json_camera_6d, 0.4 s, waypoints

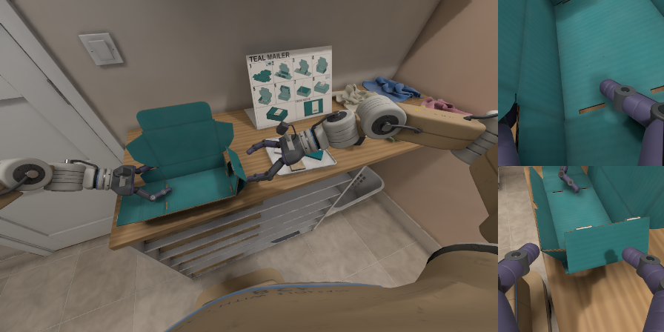R 7 -6 472, -86 33 39, -1 -77 63, 83, tips 0 -50 146, 0 49 147. L -271 54 558, 78 11 62, 16 92 -36, 54, tips 0 26 143, 0 -44 147. Base. Camera 480, 0 -65 -76
{"right": {"position": [0.007, -0.006, 0.472], "rotation": [-0.514, -0.541, -0.666, -0.006, -0.773, 0.634], "gripper": 0.083, "thumb": [0.000, -0.050, 0.146], "index": [0.000, 0.049, 0.147]}, "left": {"position": [-0.271, 0.054, 0.558], "rotation": [0.609, -0.373, -0.700, 0.155, 0.921, -0.356], "gripper": 0.054, "thumb": [0.000, 0.026, 0.143], "index": [0.000, -0.044, 0.147]}, "base": [0.000, 0.000, 0.000]}

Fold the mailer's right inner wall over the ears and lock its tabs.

{"right": {"position": [0.009, 0.049, 0.504], "rotation": [-0.418, -0.572, -0.705, 0.227, -0.818, 0.529], "gripper": 0.082, "thumb": [0.000, -0.050, 0.146], "index": [0.000, 0.049, 0.147]}, "left": {"position": [-0.270, 0.058, 0.561], "rotation": [0.613, -0.372, -0.697, 0.154, 0.922, -0.356], "gripper": 0.061, "thumb": [0.000, 0.036, 0.145], "index": [0.000, -0.041, 0.147]}, "base": [0.000, 0.000, 0.000]}
